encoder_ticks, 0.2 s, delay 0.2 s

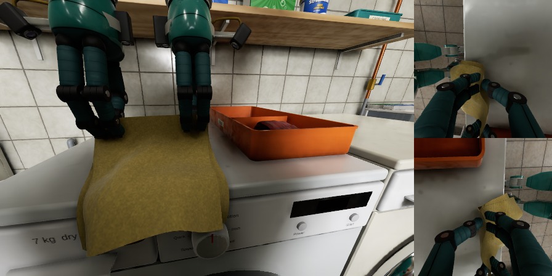R joints 130 50 -90 112 111 -78 -94, 404 -32 79, -7 0 -100, -100 1 7, 1, tips 0 -8 143, 12 10 146, -12 10 146. L joints 137 59 -101 118 -65 71 79, 399 83 78, -7 -1 -100, 100 0 -7, 0, tips 0 5 145, 12 -11 147, -12 -10 147. Torso joints 399. Base. Head -10 18. Camera 190 -16 120, 94 -16 -31, -17 -99 0
3530,2617,1023,3317,3315,1162,976,1,0,-8,143,12,10,146,-12,10,146,3608,2717,900,3391,1305,2857,2950,0,0,5,145,12,-11,147,-12,-10,147,399,0,0,2048,1935,2252

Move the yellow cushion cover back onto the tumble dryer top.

3478,2588,1006,3237,3280,1171,915,0,0,15,130,12,-9,136,-12,-11,135,3549,2686,884,3311,1275,2840,2894,0,0,-22,128,12,11,135,-12,12,135,399,0,0,2048,1935,2252
